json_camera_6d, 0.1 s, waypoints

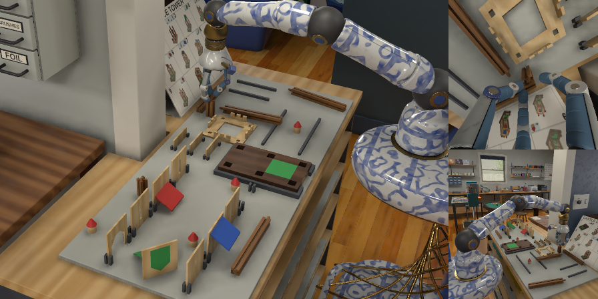R -34 -172 1841, -5 82 57, -100 0 -8, 24, tips 0 -8 147, 34 20 147, -11 6 148. Base. Camera 991, 4 -82 -57
{"arm": {"position": [-0.034, -0.172, 1.841], "rotation": [0.066, 0.572, -0.818, -0.997, -0.004, -0.083], "gripper": 0.024, "thumb": [0.000, -0.008, 0.147], "index": [0.034, 0.020, 0.147], "middle": [-0.011, 0.006, 0.148]}, "base": [0.000, 0.000, 0.000]}

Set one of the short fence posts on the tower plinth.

{"arm": {"position": [-0.033, -0.165, 1.852], "rotation": [0.075, 0.568, -0.819, -0.996, 0.003, -0.090], "gripper": 0.022, "thumb": [0.000, -0.008, 0.147], "index": [0.035, 0.019, 0.147], "middle": [-0.007, 0.004, 0.147]}, "base": [0.000, -0.001, 0.000]}
